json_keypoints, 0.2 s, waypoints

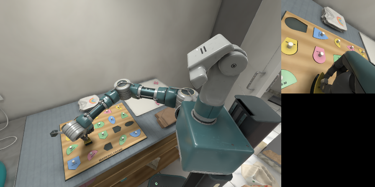R 605 -113 59, -1 0 -100, 22 -98 0, 2, tips 16 34 125, 16 57 126, 6 45 64, -10 42 58, -22 42 52. Base. Camera 246 315 735, 6 -80 -60, -100 -9 2
{"arm": {"points": [606.2, -112.8, 179.5, 602.7, -102.0, 59.5, 607.6, -123.7, 59.5], "thumb": [15.7, 33.7, 124.6], "index": [15.8, 57.0, 126.0], "middle": [6.3, 45.0, 64.4], "ring": [-10.3, 41.7, 57.6], "little": [-21.6, 41.6, 52.4]}, "base": [0.0, 0.0, 0.000]}

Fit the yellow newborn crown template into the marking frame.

{"arm": {"points": [613.1, -119.1, 172.6, 603.5, -104.1, 53.5, 607.9, -123.6, 52.4], "thumb": [17.0, 41.8, 122.5], "index": [17.1, 49.0, 123.5], "middle": [6.3, 44.9, 64.2], "ring": [-10.6, 42.1, 57.3], "little": [-21.0, 41.5, 52.3]}}
